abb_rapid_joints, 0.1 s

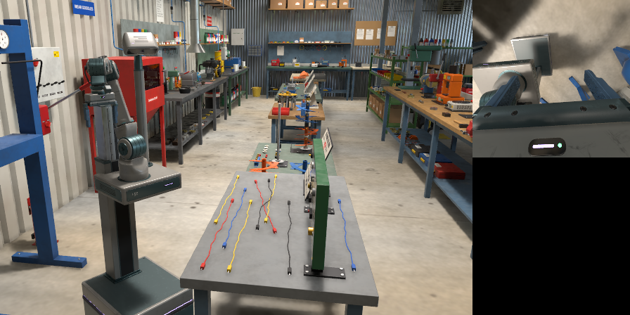R joints -11 -20 -45 104 -14 91 -32, 250 -242 447, 0 0 -100, 0 -100 0, 110. Torso joints 513. Base. Camera 1826 -1024 773, -68 68 -28, 71 71 0
MoveAbsJ [-11.3,-20.2,-45.3,103.7,-14.2,90.7,-32.4], vmax, fine, tool0;
g_MoveTo 110.0;
Set_torso [512.7];
Set_base [0.0,0.0,0.0];

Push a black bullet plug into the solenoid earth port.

MoveAbsJ [-11.3,-20.1,-45.4,103.7,-14.2,90.8,-32.5], vmax, fine, tool0;
Set_base [29.6,-1.3,-5.4];
